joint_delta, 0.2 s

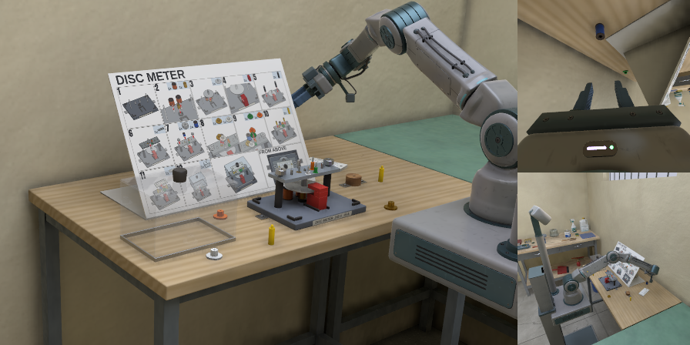R joints 4 60 -29 61 80 73 72, 790 -56 156, 42 65 -64, -84 55 1, 40. Torso joints 557. Base. Camera -737 1322 631, 73 -61 -31, -63 -78 5

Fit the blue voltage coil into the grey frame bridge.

R504512502475500499513501 B500500500
